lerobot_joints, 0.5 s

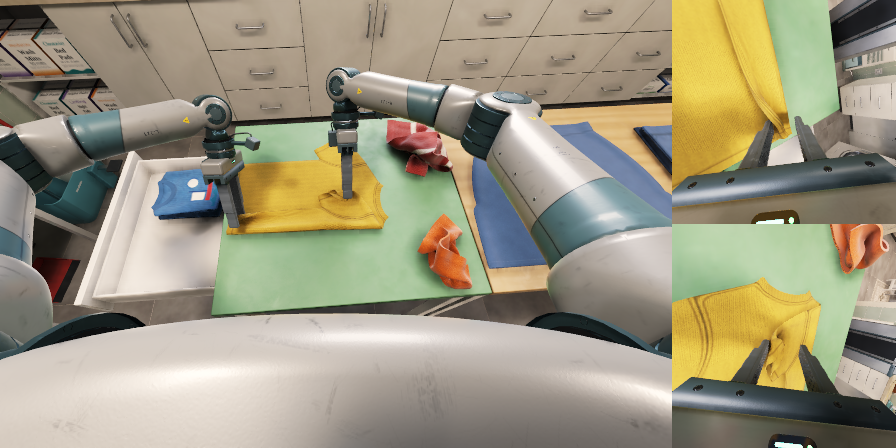R joints 70 11 -88 68 -79 101 -33, 533 -30 859, -57 -4 -82, -82 -3 57, 56. L joints 68 45 -89 99 -79 96 -37, 441 262 859, -57 -3 -82, -82 3 57, 40. Torso joints 763. Base. Head 0 63. Camera 120 2 1467, 45 0 -89, 0 -100 0
{"right_j1.pos": 70.5, "right_j2.pos": 10.6, "right_j3.pos": -88.2, "right_j4.pos": 67.7, "right_j5.pos": -79.3, "right_j6.pos": 101.4, "right_j7.pos": -33.4, "right_grip.pos": 44, "left_j1.pos": 67.9, "left_j2.pos": 45.2, "left_j3.pos": -89.3, "left_j4.pos": 98.8, "left_j5.pos": -79.0, "left_j6.pos": 96.4, "left_j7.pos": -37.4, "left_grip.pos": 32, "t1.pos": 763.0, "forward.pos": 0.0, "left.pos": 0.0, "turn_left.pos": 0.0, "pan.pos": 0.0, "tilt.pos": 63.1}

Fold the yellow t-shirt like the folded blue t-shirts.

{"right_j1.pos": 71.2, "right_j2.pos": 15.1, "right_j3.pos": -89.0, "right_j4.pos": 81.6, "right_j5.pos": -86.1, "right_j6.pos": 94.5, "right_j7.pos": -25.7, "right_grip.pos": 44, "left_j1.pos": 69.1, "left_j2.pos": 47.1, "left_j3.pos": -90.1, "left_j4.pos": 103.6, "left_j5.pos": -83.0, "left_j6.pos": 92.7, "left_j7.pos": -32.7, "left_grip.pos": 32, "t1.pos": 763.3, "forward.pos": 0.0, "left.pos": 0.0, "turn_left.pos": 0.0, "pan.pos": 0.0, "tilt.pos": 63.1}
